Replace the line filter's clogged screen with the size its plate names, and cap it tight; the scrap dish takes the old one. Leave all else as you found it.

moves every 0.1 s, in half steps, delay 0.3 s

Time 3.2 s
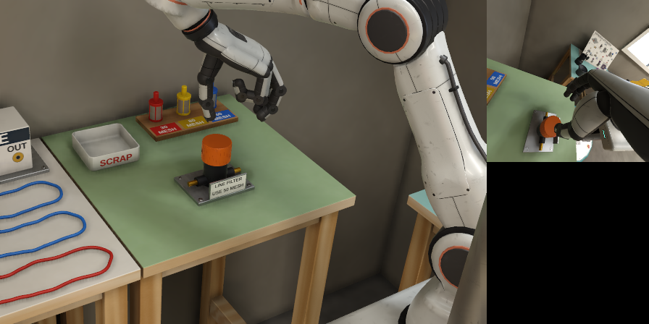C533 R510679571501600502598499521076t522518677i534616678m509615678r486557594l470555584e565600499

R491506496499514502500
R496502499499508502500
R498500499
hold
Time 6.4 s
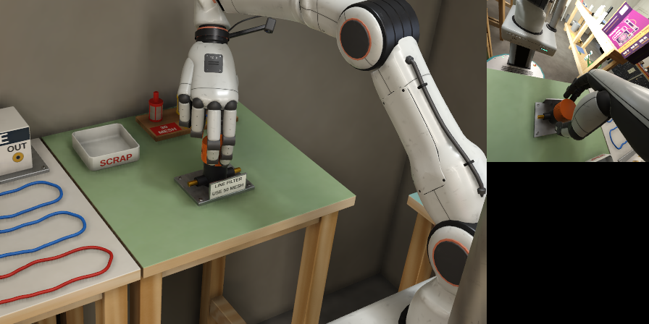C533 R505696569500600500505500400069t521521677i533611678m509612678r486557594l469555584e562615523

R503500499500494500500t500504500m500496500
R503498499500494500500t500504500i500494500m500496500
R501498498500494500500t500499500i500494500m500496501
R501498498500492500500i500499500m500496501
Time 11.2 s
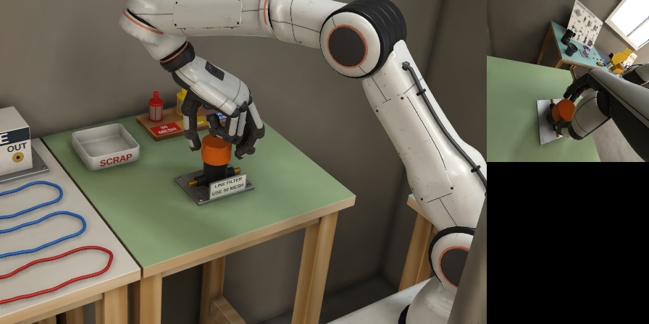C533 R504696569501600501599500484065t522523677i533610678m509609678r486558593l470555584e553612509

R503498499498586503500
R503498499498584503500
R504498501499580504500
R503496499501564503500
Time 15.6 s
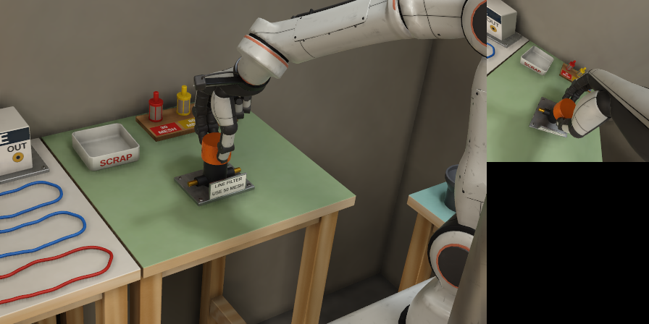C533 R503695569500600501459499591047t523532676i534599678m509601678r486561579l469560572e594588480

R506500499498528499500t500499500i500501500m500501500
R504500498498544499500t499498500i499501500m500502500
R503500499498568499500t499495500i499504500m500505500r500499501l500499501
R503500499500588500500t499493500i499508500m500507500r500497504l501497504
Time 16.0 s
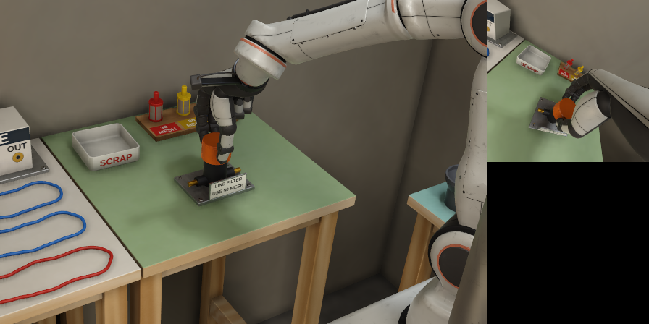C533 R504695569500600501465499594051t524530676i534602678m509603678r486561579l469560572e593588481

R500500500501596498500t499495500i500508500m500505500r500498504l502496506
R500500500501598496500t499498500i500503500r500498509l500499506
R500502500499600497500i500499500l500499504
R500502500499600497500r500500504
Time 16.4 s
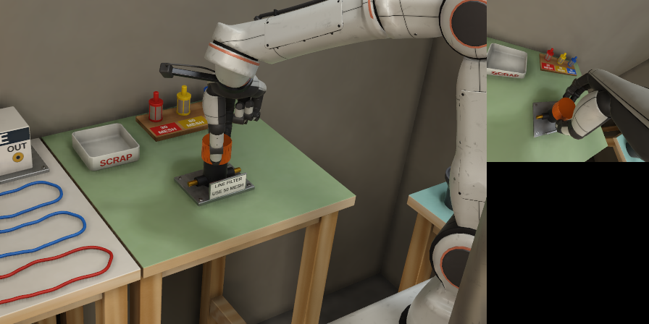C533 R504695569499600500513500599061t523525676i533607678m509608678r486559581l469558574e585590484

R500500500497602498500r500500503l501500502
R500500500497604498500r500500503l501500502
R502502501498608499500r500500503l501500502
R503502499498608499500r500500502l501500502
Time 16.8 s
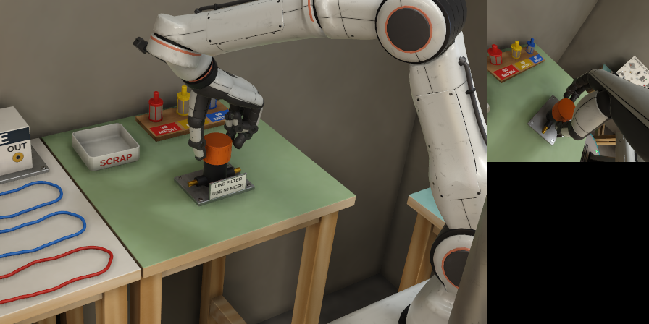C533 R504695569499600501578500563066t522523676i533610678m509610678r486557590l469556580e567598494

R503502499497608501500l501500502
R502500501497608501500
R502500501497600501500
R502500501499592502500
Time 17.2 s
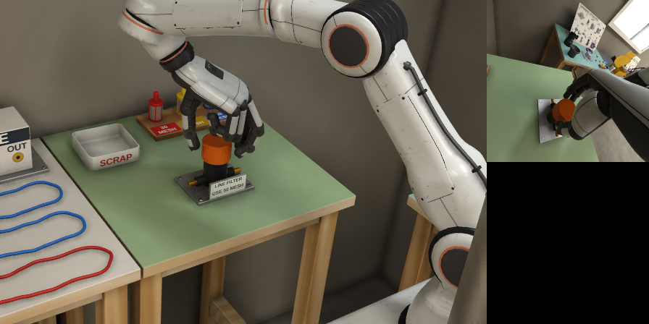C533 R504695569500600501599500488066t522523676i533610678m509610678r486558593l470556583e553611508

R504500501498584503500
R504498501499580504500
R504496501499578504500
R502496501499572504500
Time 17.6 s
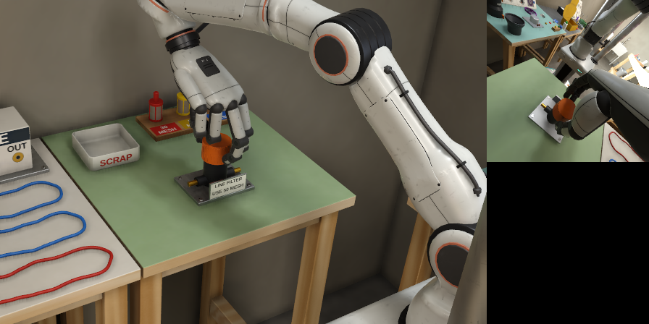C533 R504696569502600501563500422066t522523676i533610678m509610678r486557594l470556584e552620520

R502496501499542504500
hold
hold
hold
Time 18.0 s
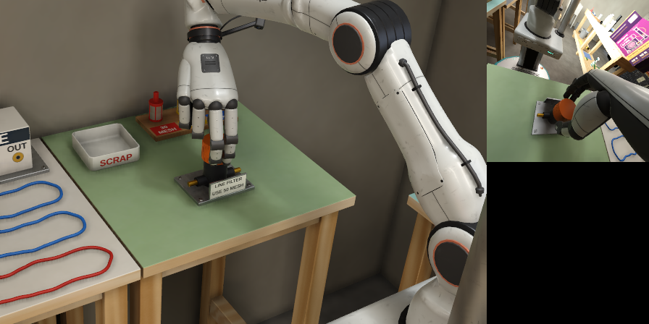C533 R504696569502600500510500400066t522523676i533610678m509610678r486557594l470556584e560616523

R503498499501498503500t500503500i500497500m500496500
R503498499500496500500t500505500i500495500m500494500
R503498499500494500500i500495500m500494500
R502500501500494500500t499504500i500495500m500494500
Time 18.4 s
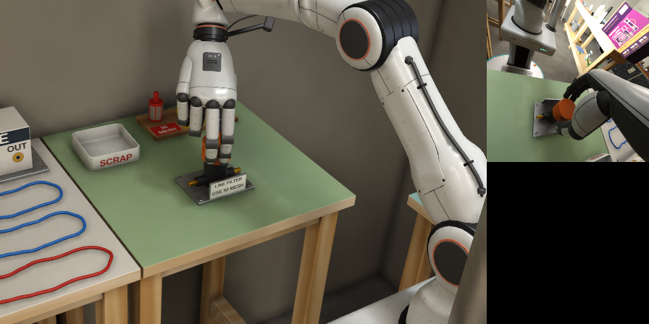C533 R504696569500600500504500400066t522523676i533610678m509610678r486557594l470556584e562615523

R501500498500494500500t499504500i500495500m500494500
R501498498500494500500i500495500m500494500
R503498499500494500500t500501500i501500500m500499499
R503500499500492500500t501514497i500494498m500493497r500500498l500500499
